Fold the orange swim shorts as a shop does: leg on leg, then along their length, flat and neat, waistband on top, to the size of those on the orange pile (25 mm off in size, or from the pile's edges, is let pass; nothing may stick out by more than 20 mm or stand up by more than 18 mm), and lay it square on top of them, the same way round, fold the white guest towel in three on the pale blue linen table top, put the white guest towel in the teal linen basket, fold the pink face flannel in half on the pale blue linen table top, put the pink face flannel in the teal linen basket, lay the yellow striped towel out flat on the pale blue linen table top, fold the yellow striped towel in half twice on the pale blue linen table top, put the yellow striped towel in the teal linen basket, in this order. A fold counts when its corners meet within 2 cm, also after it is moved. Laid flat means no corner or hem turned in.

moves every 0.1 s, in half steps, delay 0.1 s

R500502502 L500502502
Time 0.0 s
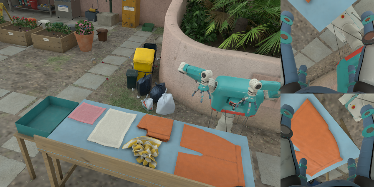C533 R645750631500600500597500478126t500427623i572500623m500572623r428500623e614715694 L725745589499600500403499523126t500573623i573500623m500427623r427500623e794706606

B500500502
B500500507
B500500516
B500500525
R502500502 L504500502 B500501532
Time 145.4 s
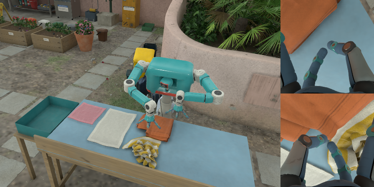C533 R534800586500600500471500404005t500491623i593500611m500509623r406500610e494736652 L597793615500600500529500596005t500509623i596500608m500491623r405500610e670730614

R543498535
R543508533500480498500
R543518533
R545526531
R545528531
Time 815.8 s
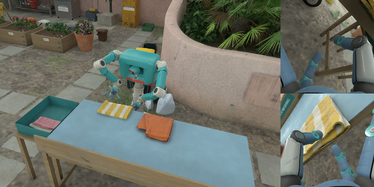C533 R441813706472531409509595530026t500480623i592500612m500520623r403500608e412741745 L500844690450531419484405473033t500523623i596500608m500477623r404500608e563782691

hold
hold
L500494500
L500486502502500498500
L498478502
L496472502504500498500
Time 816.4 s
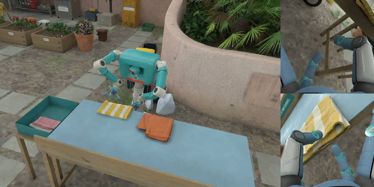C533 R441814706472531409509595530026t500480623i592500612m500520623r403500608e412741745 L500842690450532420483405472033t500523623i596500608m500477623r404500608e563781691

L496466500504500498500
L496464500504500496500
L496464502506500496500
L496464500506500498500
L496464500506500498500
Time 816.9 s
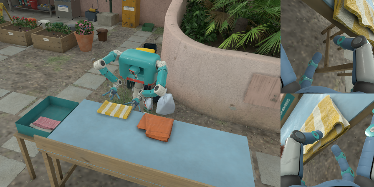C533 R441813706472531409509595530026t500480623i592500612m500520623r403500608e412741745 L498832690451538421480407468033t500523623i596500608m500477623r404500608e564774687

L494466500506500496500
L494466498506500496500
L494468498506500496500e498462490
L494470496506500496500
L494472494506500496500
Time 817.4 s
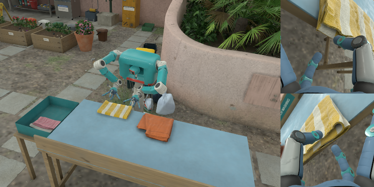C533 R441813706472531409509595530026t500480623i592500612m500520623r403500608e412741745 L497823690453544424477410463033t500523623i596500608m500477623r404500608e565766685

L494478492506500498500
L496484490504500498500
L495488484504500498500
L495490480504500498500
L495492478
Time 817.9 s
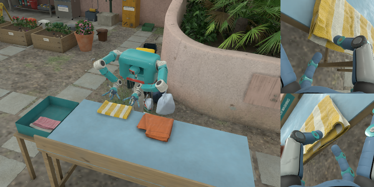C533 R441814706472531409509595530026t500480623i592500612m500520623r403500608e412741745 L495818686454549426475413459033t500523623i596500608m500477623r404500608e566759683

L495496480502500498500
L495498482
L495500484
L495500484
L498500486
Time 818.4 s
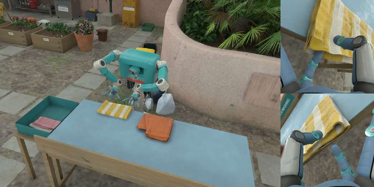C533 R441814706472531409509595530026t500480623i592500612m500520623r403500608e412741745 L494817681454550426473413458033t500523623i596500608m500477623r404500608e568755682

L498500488
L498500488
L498500488
L498502492
L500502494
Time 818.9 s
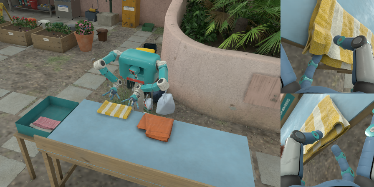C533 R441813706472531409509595530026t500480623i592500612m500520623r403500608e412741745 L493816677454550426473413458033t500523623i596500608m500477623r404500608e569754682

L500502496
hold
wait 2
L500500502
L500498502
L500494502
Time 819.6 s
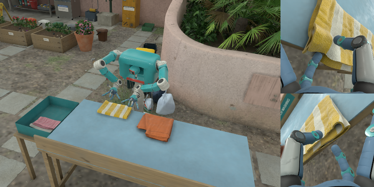C533 R441813706472531409509595530026t500480623i592500612m500520623r403500608e412741745 L493816676454550426473413458033t500523623i596500608m500477623r404500608e569754682

L502492504
L502492504
L502492502
L500490500
L500490502
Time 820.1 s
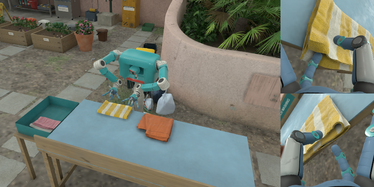C533 R441813706472531409509595530026t500480623i592500612m500520623r403500608e412741745 L493814677454550426473413458033t500523623i596500608m500477623r404500608e570752682

L500492502
L500492502
L500492500
L500492500
L500492500
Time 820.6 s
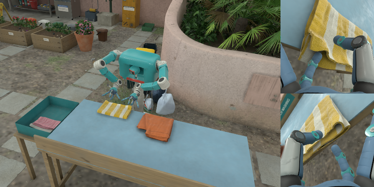C533 R441814706472531409509595530026t500480623i592500612m500520623r403500608e412741745 L493811677454550426473413458033t500523623i596500608m500477623r404500608e570750682

L500492500
L500494500
L502496500
L502498500
hold
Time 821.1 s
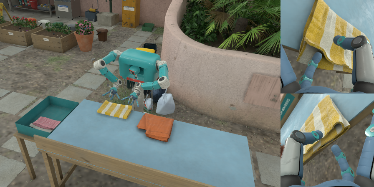C533 R441814706472531409509595530026t500480623i592500612m500520623r403500608e412741745 L493809676454550426473413458033t500523623i596500608m500477623r404500608e570749681

hold
R502500498502496500500 L500502504502500500500
R502498496506494500500 L500504506
R502496492508492500500 L502506508504500498500
R502496490510490500500 L502508510506500496500
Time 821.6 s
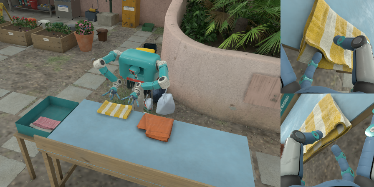C533 R441813705475534409508594533026t500480623i592500612m500520623r403500608e412740746 L493809677454551427473414457033t500523623i596500608m500477623r404500608e571749681

R504494488512488498500e480464515 L502508512506500496500
R504492488514488498500e471466521 L502508512506500496500
R504492486514486500500e475466521 L502508512506500496500
R504494486514486500500e485460516 L502506512506500496500
R503492484514486500500 L502504512506500498500
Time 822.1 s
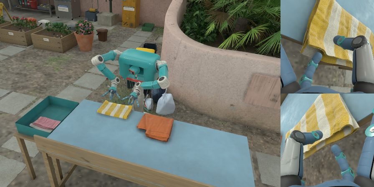C533 R442811701486545412505589544026t500480623i592500612m500520623r403500608e407732749 L494811680457557430470418452033t500523623i596500608m500477623r404500608e570748681

R502494486514486500500 L502506512506500498500
R502494486514488498500e483468521 L502506512506500496500
R504494486514488498500e477478523 L502504510508500496500
R504492486514486500500e483474521 L500500506508500496500
R504492486514486500500 L500498504506500496500
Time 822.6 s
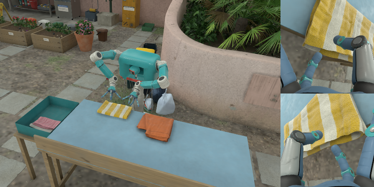C533 R443809697497556417500583556026t500480623i592500612m500520623r403500608e403724754 L494812682459563434467422446033t500523623i596500608m500477623r404500608e569748681

R504494486514486498500 L500494504506500496500
R501494484514488498500 L500490504506500496500
R504494486514488500500 L500488502506500496500
R504494488512488500500 L500490502506500498500
R502496492508492500500 L500490502504500498500
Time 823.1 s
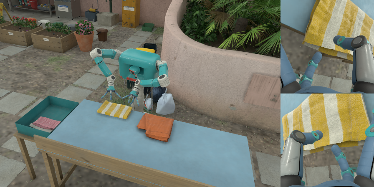C533 R444807693507567426493575566026t500480623i592500612m500520623r403500608e403716756 L494810683461568438464427442033t500523623i596500608m500477623r404500608e570744681

R502498494506494500500 L498492502502500498500
hold
hold
R500502502
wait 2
R498502498 L500502496
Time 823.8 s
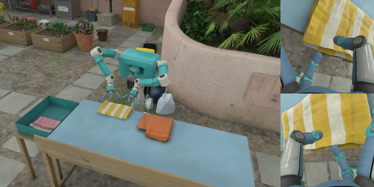C533 R444807691510569429490572569026t500480623i592500612m500520623r403500608e404714757 L494809683462569439463428441033t500523623i596500608m500477623r404500608e570742681

R496502494 L498500488
R494502490 L495500480
R494504488 L493500478
R494506488 L491502476
R494506488 L491502474
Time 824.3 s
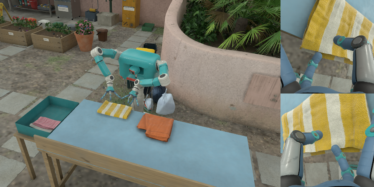C533 R443807689510569429490572569026t500480623i592500612m500520623r403500608e404714756 L493809679462569439463428441033t500523623i596500608m500477623r404500608e570741681

R494506486500500500500 L491502476
R494506488 L493502478
R494508490 L493504480
R496510490 L493504482
R498512490 L495508484e498492500
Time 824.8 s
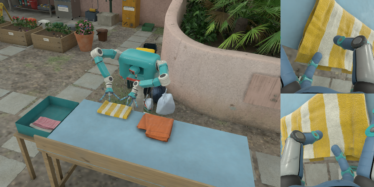C533 R441809686510569429490572569026t500480623i592500612m500520623r403500608e405716755 L490809672462569439463428441033t500523623i596500608m500477623r404500608e571741681

R498514492 L496512486
R498514496 L498512492
R500512498 L500512498
R502512502 L500512500
R502512502 L500512502
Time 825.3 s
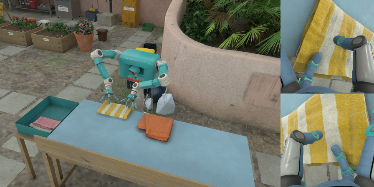C533 R440812683510569429490572569026t500480623i592500612m500520623r403500608e405719754 L489812669462569439463428441033t500523623i596500608m500477623r404500608e570742681

R500510502 L500510502
R500508502 L500510502
R500508502 L500508502
L500506502
hold
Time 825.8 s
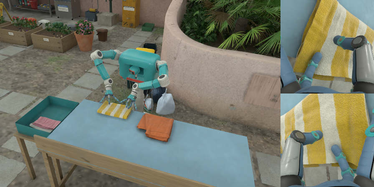C533 R440814684510569429490572569026t500480623i592500612m500520623r403500608e404721754 L489814669462569439463428441033t500523623i596500608m500477623r404500608e570744681

hold
Rm500501501
hold
Lm500499500
L502502502
R502502504 L502502504
R502502506 L502502506
R502502508 L502502506m500499501
R502502508 L502502508
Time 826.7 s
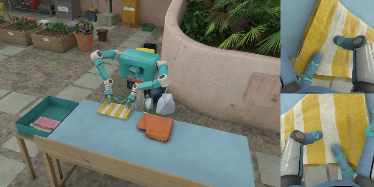C533 R441815684510569429490572569026t500480623i592500612m500520623r403500608e404721754 L489814669462569439463428441033t500523623i596500608m500477623r404500608e570744681

R502502508m500501500 L502502508
R502502506 L502502508
R502502506 L502502506
R504502508m500501500 L504502506
R504500508 L504500508
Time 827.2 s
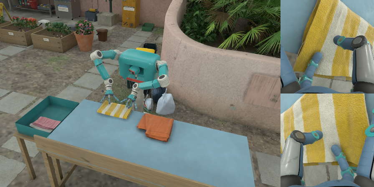C533 R441815686510569429490572569026t500480623i592500612m500520623r403500608e404721754 L490814671462569439463428441033t500523623i596500608m500477623r404500608e569744681

R502500508 L502500508
R502500508 L502502506
R502502506m500501500 L502502506m500498500
R502502504
hold
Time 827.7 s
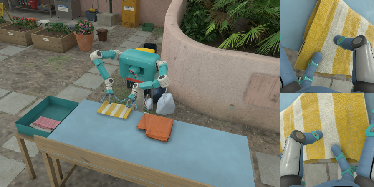C533 R442815687510569429490572569026t500480623i592500612m500520623r403500608e403721754 L490814672462569439463428441033t500523623i596500608m500477623r404500608e570744681

Lm500499500
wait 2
R500498502 L500498502
R500494502 L500494502
R500490502 L500490502
R500490500 L500490502m500501500
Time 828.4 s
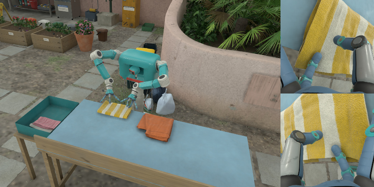C533 R442814687510569429490572569026t500480623i592500612m500520623r403500608e403721755 L490814672462569439463428441034t500523623i596500608m500476623r404500608e570744681

R500492500 L500492500m500501500
R500496498 L500496498
R498498492 L498498492
R496500486 L496500486
R496502486 L496502486
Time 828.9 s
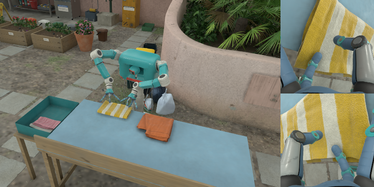C533 R441812686510569429490572569027t500480623i592500612m500520623r403500608e404719755 L490812672462569439463428441033t500523623i596500608m500477623r404500608e570742681

R498504490 L498502490
R500506496 L498504494
R500506498 L500506496
R500510500 L500510500
R500512500 L500512500
